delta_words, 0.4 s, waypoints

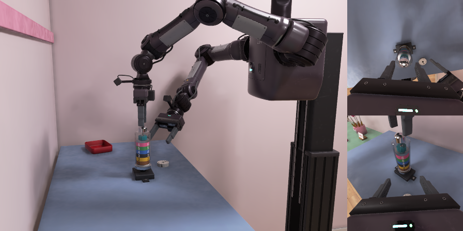R -56 332 1277, -44 58 -68, -84 0 54, 80. L -113 242 1185, 0 100 0, 4 0 100, 54. Base. Camera 452, 0 18 98, 100 -1 0

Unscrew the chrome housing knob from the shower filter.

R down 1 away 1 L right 1 down 21 near 4 cw 1 B500500500
